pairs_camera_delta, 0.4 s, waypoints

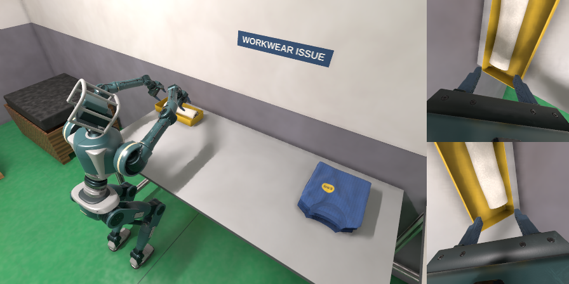R -198 -270 1791, 31 37 88, 50 -85 18, 70. L -399 -360 1889, 31 33 89, -48 86 -16, 70. Base. Camera 1923, 0 -75 -66

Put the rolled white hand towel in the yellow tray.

R: position x=-19 y=+7 z=-30 rotation rx=-2.2 ry=-0.7 rz=+0.7 grip=+16 | L: position x=-20 y=+7 z=-30 rotation rx=-2.1 ry=-0.9 rz=+1.1 grip=+16 | base forward=+0 left=+0 turn_left=+0.0
